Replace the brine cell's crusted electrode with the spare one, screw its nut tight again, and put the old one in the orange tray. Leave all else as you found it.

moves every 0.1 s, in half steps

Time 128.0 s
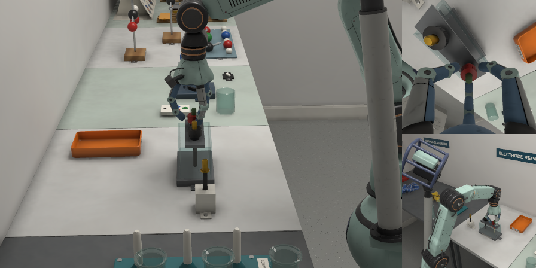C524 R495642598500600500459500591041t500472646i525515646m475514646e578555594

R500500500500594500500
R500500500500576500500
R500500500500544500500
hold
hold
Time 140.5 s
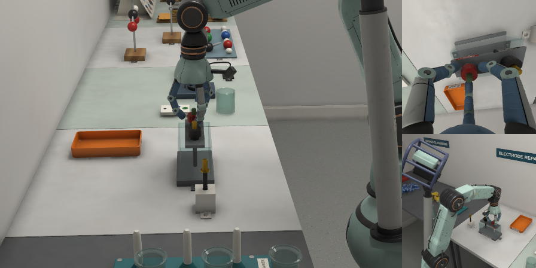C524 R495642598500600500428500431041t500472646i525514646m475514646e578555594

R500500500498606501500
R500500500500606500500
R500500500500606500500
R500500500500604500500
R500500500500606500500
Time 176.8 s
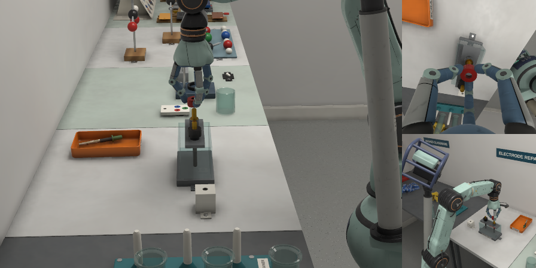C524 R495631598500600500597500475026t500479646i518510646m480511646e580554594

R500510500502500504500
R501518502502500508500
R503524501501500506500
R500526500502500504500
R498528501
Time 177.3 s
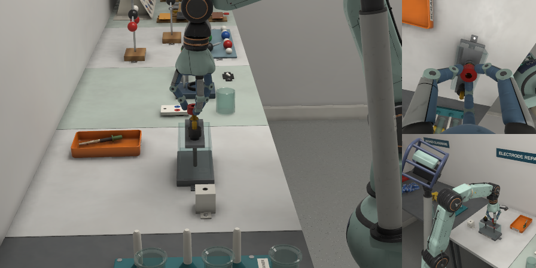C524 R495637599496600502597504475026t500479646i518510646m480511646e582554594

R500528500
R500520500
R500514500
R500508500
hold
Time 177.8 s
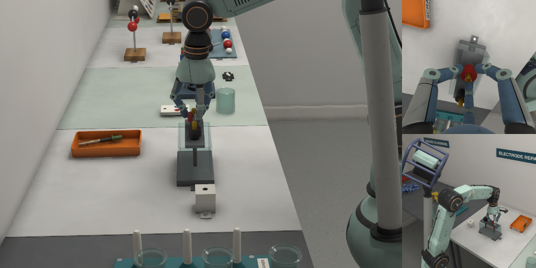C524 R495641599496600502597505475027t500479646i518510646m480511646e581554594

hold
R500500500498516501500t500508496i491494495m509494496
R500500500498538501500t500510495i489493494m510493495
R500500500497562499500i488493494m511492495
R500500500496582500500t500512495i486492493m513491494
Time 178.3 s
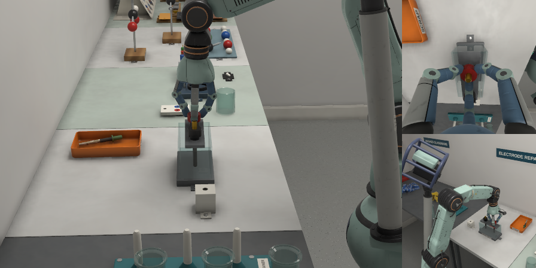C524 R495641599496600502582504443026t500480645i518510646m481511646e580554594

R500500500496598500500t500513494i484491492m515489493
R499500498496608500500m515489492
R497500499496610500500
R498500501495610503500m513490493
R498500501496612502500t500512495i485492493
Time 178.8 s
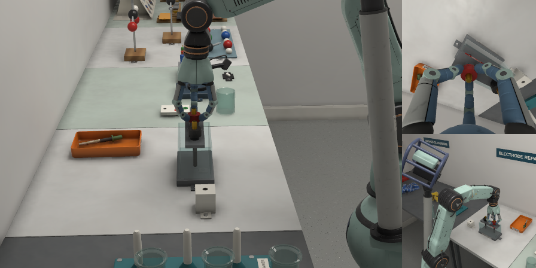C524 R495641598497600501495501400025t500480645i518510646m481512646e580554594

R498500501496610500500
R498500501496612500500t500511495i486492493m512490493
R498500501496612502500i486492493m511490494
R498502501496612502500t500510495i487493493
R498502501496612500500t500510496
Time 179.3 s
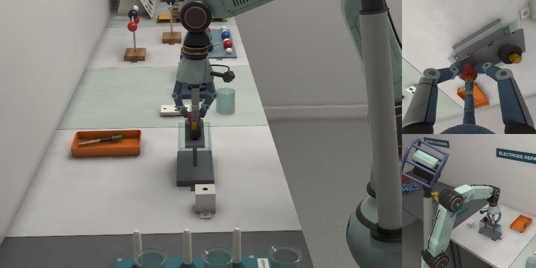C524 R495641598497600501415499447026t500480645i518510646m481512646e580554594

R498500501496610500500i487493494m510490494
R498500501496610502500t500512495i485492493m512489493
R499502503496610502500
R499502503496612502500t500512495i485493493
R499500503497612499500t500511495i486493493m511490494
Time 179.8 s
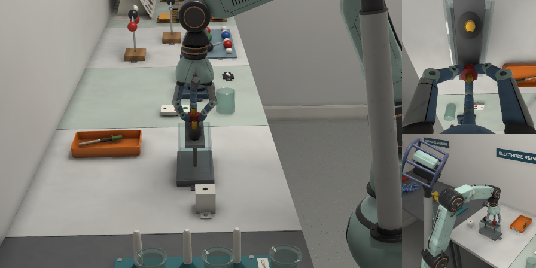C524 R495641598498600501417498556026t500480646i518510646m481511646e579555594

R501500502497612499500
R501502502498612501500
R501502502498612501500
R501500502497610499500
R501500502497610499500
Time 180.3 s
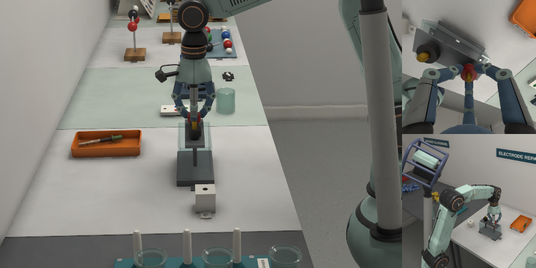C524 R494641598499600500497500600026t500480645i518510646m481511646e578555594

R502502499500612500500
R502502499500612500500
R502500499499612498500
R502500499497608499500
R502502499500596500500
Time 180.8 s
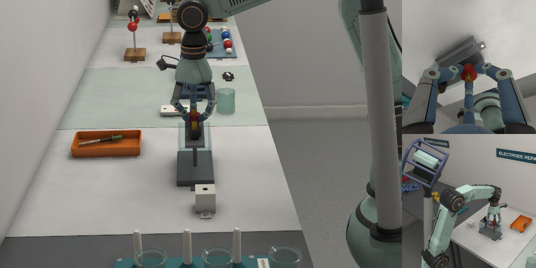C524 R495641598500600500585500552026t500480645i518510646m481511646e578555594

R501500497500578500500
R501500497500544500500
hold
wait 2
Rt500506498i493496497m506495497
R501502497499496498500t500499500i499500500m501500500
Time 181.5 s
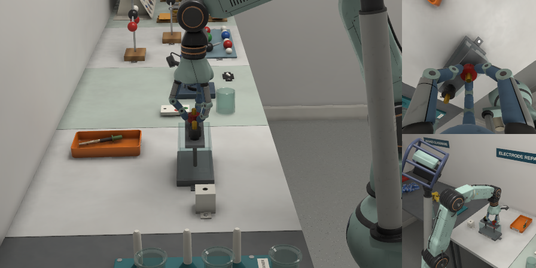C524 R495641598500600500598500518026t500480646i518510646m481511646e578555594

R501502497499492498500t500498500i502501500m498501500
R499500498500482500500t500496500i503502500m496502500
R499500498500454500500t500495500i505504500m495503500
R500500500500426500500t500495500i506504499
R500500500500406500500t500497501i504502500
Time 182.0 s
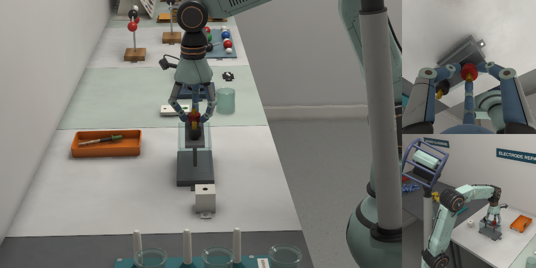C524 R495642598500600500587500550038t500473646i523514646m476514646e578555594

R500500500500394500500i502501500
R500500500500390500500
R500500500500390500500t500499500
R500500500501390502500
R500500500501392502500
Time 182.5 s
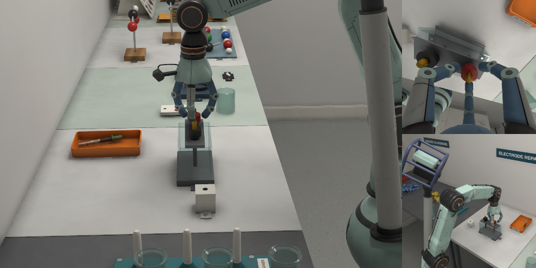C524 R495642598500600500512500599042t500471647i525515646m475514646e578555594

R500500500502390499500
R500500500502390499500
R500500500500390500500
R500500500500390500500
R500500500500390500500
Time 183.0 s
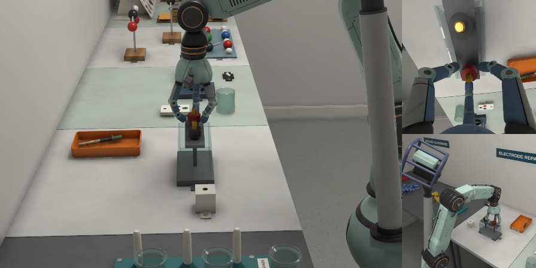C524 R495642598500600500414500551042t500471647i525515646m475514646e578555594

R500500500500388500500
R501500502502388499500
R500500500502390499500
R500500500500390500500
R500500500500390500500
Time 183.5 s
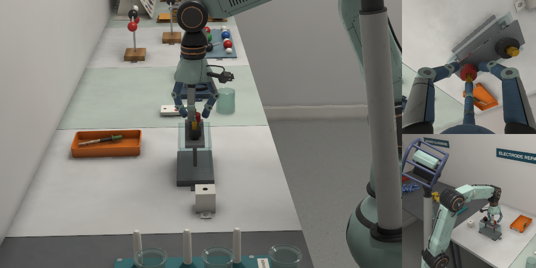C524 R495642598500600500413500450042t500471647i525515646m475514646e578555594

R500500500500388500500
R500500500500388500500
R500500500503390501500
R500500500503392501500
R500500500500406500500
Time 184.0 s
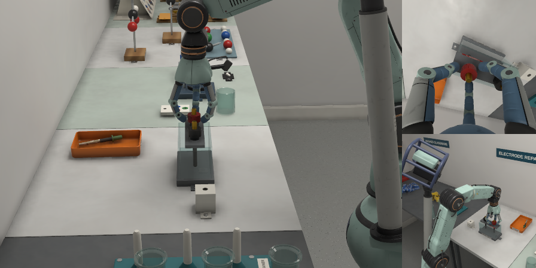C524 R495642598500600500500500400042t500471647i525515646m475514646e578555594

R500500500500424500500
R500500500500456500500
hold
hold
hold
Rt500505500i496498500m504498500
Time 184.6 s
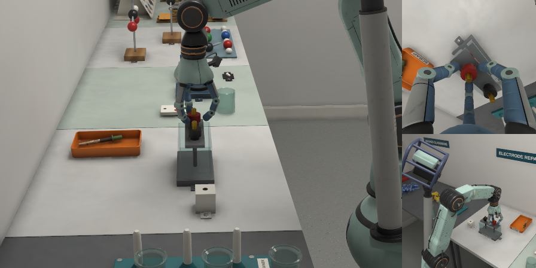C524 R495642598500600500535500407042t500471647i525515646m475514646e578555594

R500500500500502500500
R500500500500504500500t500505500m504498500
R500500500500504500500t500504500i496498500m504498500
R500500500500506500500t500501500i499500500m500499500
R500500500500512500500t500508497i491495496m509495496
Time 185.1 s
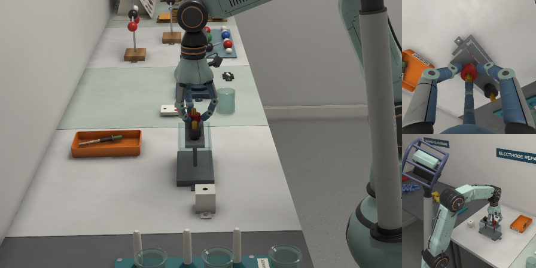C524 R495642598500600500533500406031t500477647i521512646m480512646e578555594

R500500500500538500500t500515493i483490491m517490491
R500500500500566500500t500514494i485491492
R500500500500590500500m514490492
R502500499500604500500i485492492
R502500499500612500500t500513494i483492492m514489492
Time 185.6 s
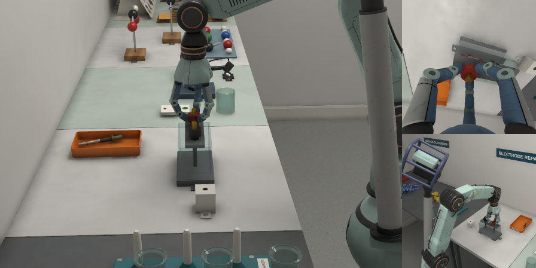C524 R495642598500600500467500405026t500479646i518510645m483511645e578555594

R500500500498614501500t500515493i482491490m517488490
R500500500498612501500t500517491i480489488m519486488
R500500500497612499500
R500500500499610498500i480489489
R500500500500612500500t500518491i479488488m520485487
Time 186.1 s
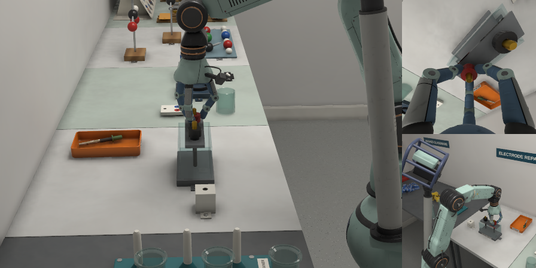C524 R495642598500600500401500483025t500479645i518510645m483511645e578555594

R502500499500612500500t500519491i477488487m521485486
R500500500498612501500t500519490i477488486
R500500500498612501500
R500500500500612500500t500518491i478487487
R500500500500612500500
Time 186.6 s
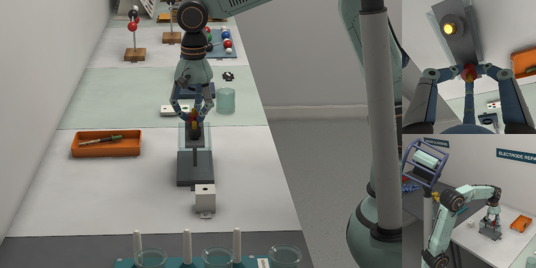C524 R495642598500600500438500578025t500480645i517511645m483511645e578555594

R500500500500612500500
R500500500498612501500
R500500500498612501500
R500500500500612500500
R500500500500614500500
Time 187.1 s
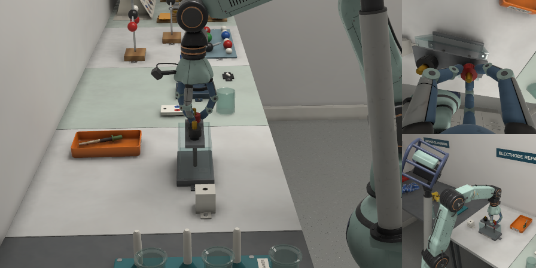C524 R495642598500600500538500593025t500480645i518510645m483511645e578555594

R500500500500614500500
R500500500500610500500m520484486
R500500500500596500500
R500500500500576500500
R500500500500542500500
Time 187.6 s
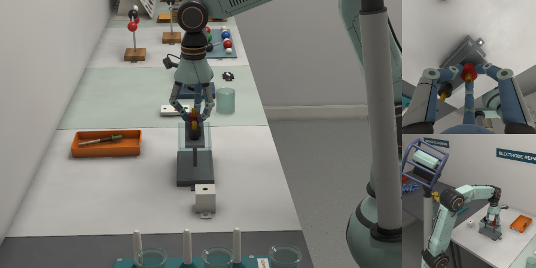C524 R495642598500600500595500530025t500480645i518510645m483511645e578555594

R500500500500514500500
hold
hold
R500500500502498499500t500513494i483491491m515488491
R500500500502496499500t500505498i494497497m505496497
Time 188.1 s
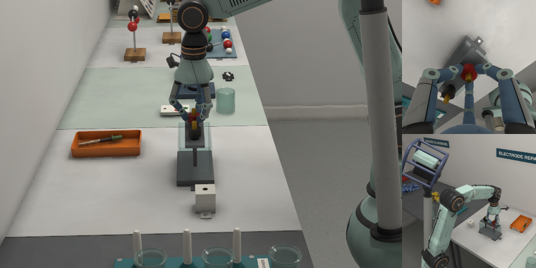C524 R495642598500600500598500518025t500480645i517510645m483511645e578555594

R500500500500492500500t500499500i501500500m499501500
R500500500500484500500t500497500i503501500m498502500
R500500500500456500500t500496500i504502500m496502500
R499500498500426500500t500494500i506503500m495503500
R500500500500406500500t500495501i505503501m495503501
